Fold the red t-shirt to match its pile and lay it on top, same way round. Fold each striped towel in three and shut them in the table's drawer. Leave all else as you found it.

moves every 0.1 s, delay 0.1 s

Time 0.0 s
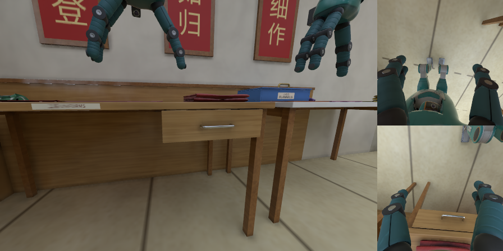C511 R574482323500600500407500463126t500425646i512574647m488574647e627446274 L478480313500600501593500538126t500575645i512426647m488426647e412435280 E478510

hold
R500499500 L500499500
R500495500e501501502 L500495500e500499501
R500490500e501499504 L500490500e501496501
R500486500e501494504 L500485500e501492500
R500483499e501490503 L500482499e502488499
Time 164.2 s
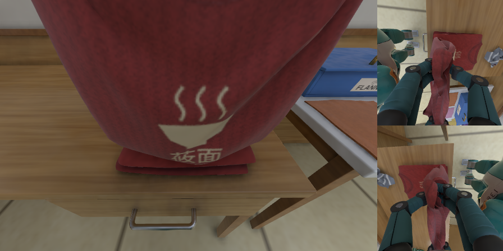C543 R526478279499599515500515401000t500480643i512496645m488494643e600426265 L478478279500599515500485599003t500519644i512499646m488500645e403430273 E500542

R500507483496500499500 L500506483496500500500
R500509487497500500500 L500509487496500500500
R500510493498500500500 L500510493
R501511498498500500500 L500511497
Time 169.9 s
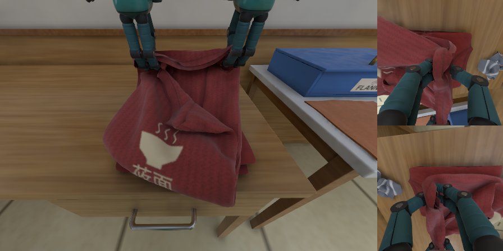C543 R526522327500598521500521402000t500480643i512496644m488494643e590453279 L478522327499598521501479598003t500519644i512499646m488500645e410458283 E500542

R499513514 L500513515
R499512513 L500512514501500499500
R500511512 L500511512
R500510512 L500510511
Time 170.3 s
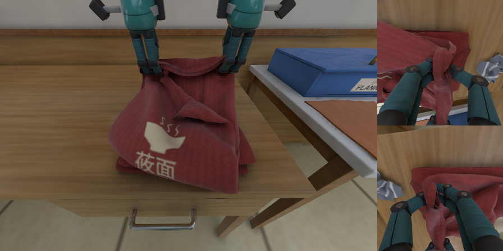C543 R525528333500598521500521402000t500480643i512496644m488494643e587457281 L478528333500598521501479598003t500519644i512499646m488500645e413462284 E500542

R499510511 L500510510
R499509509 L500509509
R500508508 L500508508
R500506507 L500506507
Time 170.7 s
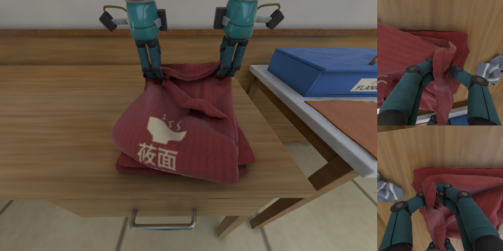C543 R526532337500598521500521402000t500480643i512496644m488494643e585460282 L478532337500598521501479598003t500519644i512499646m488500645e415464285 E500542

L500504504
R500501501
L500500500
hold
hold
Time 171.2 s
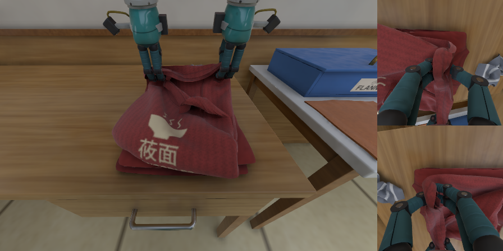C543 R526533339500598521500521402000t500480643i512496644m488494643e584462282 L478534338500598521501479598003t500519644i512499646m488500645e416466285 E500542

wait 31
R499503503 L500503503
R499507506 L499506505
R499511509 L499510507
R499513511 L499511508500499500500
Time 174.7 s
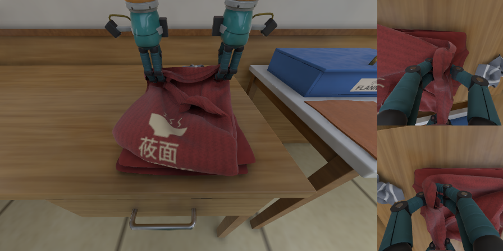C543 R526535340500598521500521402000t500480643i512496644m488494643e583463283 L478535340500598521501479598003t500519644i512499646m488500645e417466285 E500542

R499515512 L499512509
R499516512 L499513510500500500500
R498515512 L499513509
R499514511 L498512508
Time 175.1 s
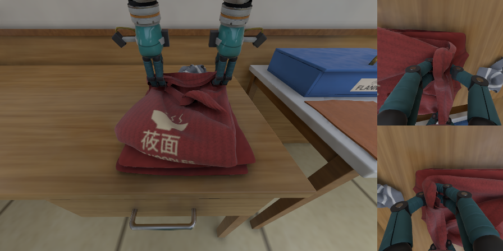C543 R525542345500598521500521402000t500480643i512496644m488494643e579467284 L477541344500598521500479598003t500519644i512499646m488500645e419470286 E500542

R499511509 L499510507
R499509507 L499508506
L499504504
hold
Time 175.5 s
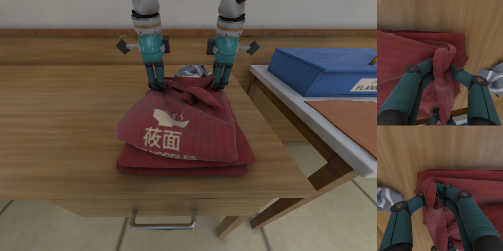C543 R525546349500598521500521402000t500480643i512495644m488494643e575470285 L477544346500598521500479598003t500519644i512499646m488500645e422472286 E500542

hold
R500500501
hold
Rt500521491i500485491 Li500519489
R499501501t500515495i500495496m500497497 L500502501t500483494i500509494m500508495
Rt500503499i500515501m500516502 L500502502t500497499i500490499m500489500
R500501502501500500500t500494502i500529502m500530503 L499502502501500500500t500507501i500477500m500477501
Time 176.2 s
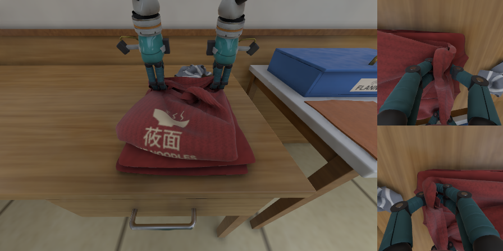C543 R525547349500598521500521402000t500480643i512496644m488495643e574471285 L477544346500598521500479598003t500519644i512498646m488500645e422472286 E500542

R501501503t500491502i500527502m500529503 L499502503t500509502i500477501m500475501
R501501503501500500500t500490503i500523501m500523502 L499502503501500500500t500510502i500478501m500476501
R500500504501500500500t500496501i500510501m500510501 L500501503502500500500i500488501m500482500
R499500504501500500500i500506500m500503500 L500501503t500501500i500492500m500487500
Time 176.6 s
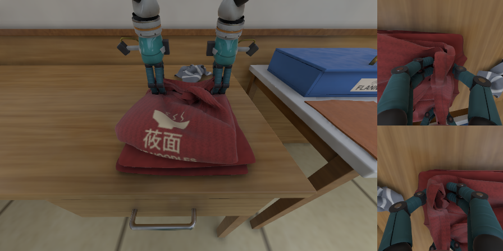C543 R525547350500597522500522403032t500473645i512522646m488523646e574471285 L477545348500598522500478598032t500527645i512477646m488478646e422473286 E500542

R499501504501500500500 L500501503501500500500m500491500
R500501505502500500500 L500502504501500500500t500495499i500501500m500500501
R501501506i500501501 L499502505501500500500t500488497i500509499m500509500
R501502507502500500500 L499502506502500500500t500481494i500516497m500517498
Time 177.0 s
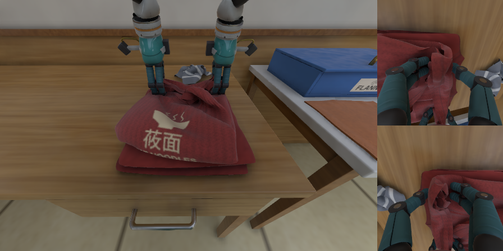C543 R525547352500597524500524403038t500472646i512528646m488526646e573471285 L477545349500597524500476597040t500527645i512471646m488469645e423473286 E500542

R500502508502500500500 L499502508t500480492i500518496m500519496
R501502508502500500500i500498501 L498502509503500500500t500489496i500512497m500512497
R501502510503500500500m500499500 L498501510504500500500t500498501i500506500m500505500
R501503512504500500500i500497500 L497501511504499500500t500503503i500502501m500500502
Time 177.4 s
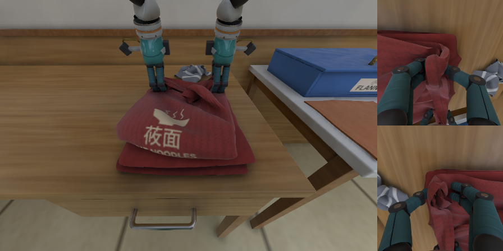C543 R525547354500597526500526403038t500472646i512529647m488526646e572472285 L476546352500596526500474596008t500510640i512484644m488485643e423474286 E500542

R501503512504500500500 L498502511503499500500t500503503i500501501m500498502
R502503513504500500500i500497500 L498502512503500500500i500501501
R502503514504500500500 L498502513503501500500t500501501i500501501
R501503513504500500500 L498502513503500500500t500501501i500500501m500499501
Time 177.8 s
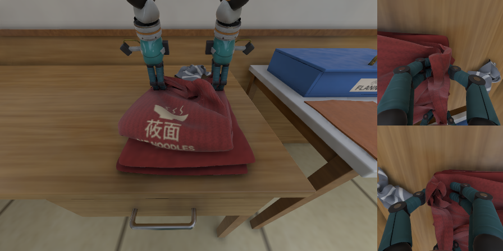C543 R525547359500595531500531405037t500472646i512527646m488526646e570472286 L475546357500595531499469595014t500514644i512483645m488484645e424474286 E500542

R501503513503500500500 L498503513503500500500t500501501m500499501
R501503514503500500500 L498503514503500500500
R501504515503500500500 L497503514503500500500
R501504515503500500500 L498503515503500500500
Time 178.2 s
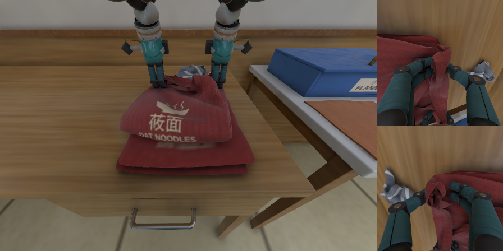C543 R526547364500594534500534406036t500472646i512525646m488526646e568474286 L475545362500594535500465594016t500516645i512483646m488483646e426475287 E500542

R501503514503500500500i500500501 L498503515503500500500t500501500m500499501
R501504513504500500500 L498503513503500500500
R501504512504500500500m500500501 L498503512503500500500
R502502510503500500500i500501501 L499502510503500500500
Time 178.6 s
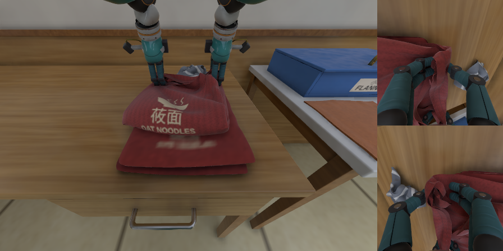C543 R526547369500593538500538407036t500472646i512525646m488526646e564475286 L474545367500593538499462593018t500517645i512483646m488483646e429476287 E500542

R502500508503500500500 L499500508
R502493506i500502501 L498493507502500501500
R502485505502500500500 L498486506503500501500
R501478503502500500500i500501500 L498479505
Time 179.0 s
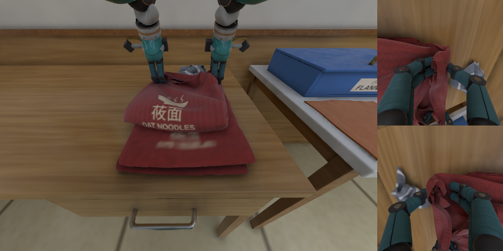C543 R527546371500591540500540409036t500472646i512526647m488526647e564474286 L474544369500591540500460591018t500518645i512483646m488482646e430475287 E500542

R500477501502500500500 L499477502
R501479499500500500500i500500499m500500499 L500480500
R501481498497500500500 L499483500
R499483493495500500500 L499484497498500500500
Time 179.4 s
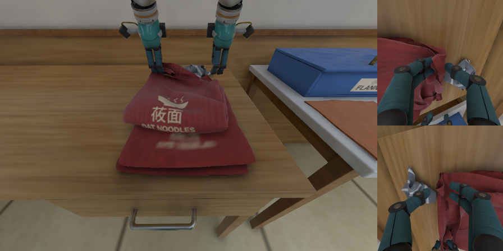C543 R527536372500591542500542409037t500472646i512526647m488526647e567469286 L473535371499591542500458591018t500518645i512483646m488482647e428470287 E500542

R499484488493500499500 L499485494496500499500t500504500i500496500m500498500
R500485481492500499500 L499485491495500500500t500510500i500491500m500492500
R500485477492500500500 L499486488495500500500t500509500
R500485473493500500500 L500487485496501500500
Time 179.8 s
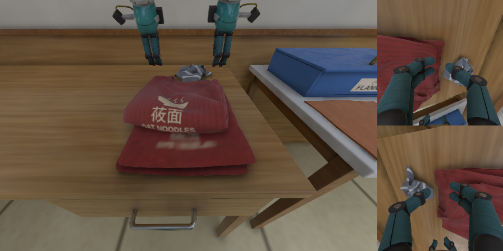C543 R527529367501594534500534406036t500472646i512526646m488526646e568464286 L472528368500592538499462592024t500521645i512480646m488480647e427466287 E500542

R500486469493500500500 L499487484496500500500
R499487466492500499500 L498487482495500500500
R499488468493500499500 L498489483496500500500
R500493480495500500500 L499494490
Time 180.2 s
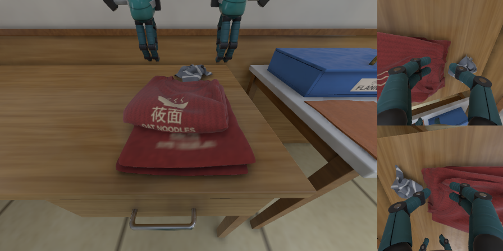C543 R526522354500597524500524403036t500472646i512526646m488526646e575459285 L472522361500595533500467595036t500527645i512474646m488474647e422462286 E500542

R500498493
L501501500499500500500
hold
hold
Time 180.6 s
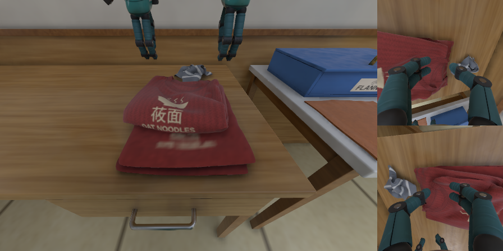C543 R526520349500598520500520402036t500472646i512526646m488526646e577457284 L472520358500595531500469595036t500527645i512474646m488474647e421461286 E500542

hold
R500501500
R500502500 L500502499
hold
hold
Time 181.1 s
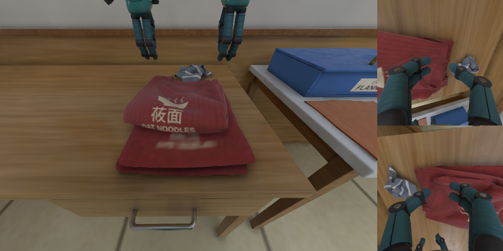C543 R526520349500598520500520402036t500472646i512526646m488526646e577457284 L472521358500595531500469595036t500527645i512474646m488474647e421461286 E500542

hold
R498500494t500499500i500502500m500502500 L500500495499500500500t500502500i500498500m500498500e497495499
R497500488499500500500 L499500489498500500500
R496500484498500500500e504494499 L499499484497500500500
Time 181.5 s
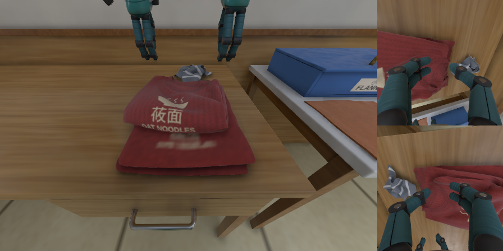C543 R525520348500598520500520402037t500472646i512526647m488526646e578457284 L472521357500595530500470595036t500527645i512474646m488473647e420460286 E500542

R494500482498500500500t500499500 L498500481496500500500
R494501480498500500500 L499501479496500500500
R494501478497500500500 L498501477496500500500
R493502476497500500500 L499501475495500500500
